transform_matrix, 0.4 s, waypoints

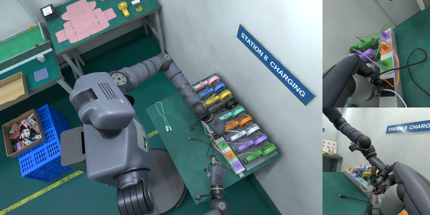R 383 -103 129, -4 76 -65, 51 58 64, 15, tips 17 26 106, 17 67 107, 7 44 74, -10 40 66, -22 39 59. L 494 40 72, 17 0 -99, -57 81 -10, 0, tips 12 -37 125, 19 -53 126, 7 -45 63, -11 -43 55, -22 -42 51. Base. Camera 234 -307 1224, -1 47 -88, 96 -25 -14
right matrix: -0.861 0.506 -0.045 0.383 0.300 0.577 0.759 -0.103 0.410 0.641 -0.649 0.129; gripper: 0.015; thumb: 0.017 0.026 0.106; index: 0.017 0.067 0.107; middle: 0.007 0.044 0.074; ring: -0.010 0.040 0.066; little: -0.022 0.039 0.059
left matrix: -0.804 -0.571 0.165 0.494 -0.580 0.815 -0.002 0.040 -0.133 -0.098 -0.986 0.072; gripper: 0.000; thumb: 0.012 -0.037 0.125; index: 0.019 -0.053 0.126; middle: 0.007 -0.045 0.063; ring: -0.011 -0.043 0.055; little: -0.022 -0.042 0.051
base: 0.000 0.000 0.000

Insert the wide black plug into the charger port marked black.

right matrix: -0.857 0.512 -0.055 0.383 0.298 0.580 0.758 -0.103 0.420 0.634 -0.650 0.129; ring: -0.010 0.040 0.065; little: -0.021 0.039 0.059
left matrix: -0.785 -0.596 0.167 0.495 -0.607 0.795 -0.013 0.040 -0.125 -0.111 -0.986 0.065; thumb: 0.018 -0.055 0.119; index: 0.019 -0.038 0.120
base: 0.000 0.000 -0.001
